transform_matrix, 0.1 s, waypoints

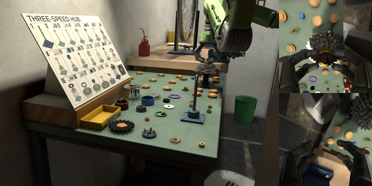R 241 -174 936, 0 0 -100, 65 76 0, 56, tips 19 -36 147, 18 36 147, -18 36 146, -18 -36 146. L 256 0 918, 0 0 -100, -97 -23 0, 30, tips 19 23 131, 18 -23 131, -18 -23 131, -18 23 131. Base. Camera -244 1046 1111, 64 -71 -30, -74 -67 1
right matrix: -0.757 0.653 -0.002 0.241 0.653 0.757 0.000 -0.174 0.001 -0.001 -1.000 0.936; gripper: 0.056; thumb: 0.019 -0.036 0.147; index: 0.018 0.036 0.147; middle: -0.018 0.036 0.146; ring: -0.018 -0.036 0.146
left matrix: 0.231 -0.973 0.001 0.256 -0.973 -0.231 0.000 0.000 0.000 -0.001 -1.000 0.918; gripper: 0.030; thumb: 0.019 0.023 0.131; index: 0.018 -0.023 0.131; middle: -0.018 -0.023 0.131; ring: -0.018 0.023 0.131
base: 0.000 0.000 0.000

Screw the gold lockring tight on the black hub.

right matrix: -0.756 0.654 -0.003 0.240 0.654 0.756 -0.002 -0.173 0.001 -0.004 -1.000 0.935; gripper: 0.055; middle: -0.018 0.036 0.147; ring: -0.018 -0.037 0.146
left matrix: 0.191 -0.982 0.001 0.255 -0.982 -0.191 0.000 0.000 0.000 -0.001 -1.000 0.918; gripper: 0.024; thumb: 0.019 0.019 0.131; index: 0.018 -0.019 0.131; middle: -0.018 -0.019 0.131; ring: -0.018 0.019 0.131
base: 0.000 0.000 0.001
